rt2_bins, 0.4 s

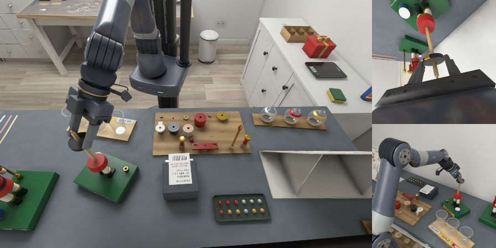R 660 61 266, 60 -24 -76, 38 93 0, 52. Base. Camera 839 378 667, -59 -13 -79, -25 97 3

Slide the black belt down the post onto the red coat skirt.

0 128 128 81 128 128 128 157 128 128 128
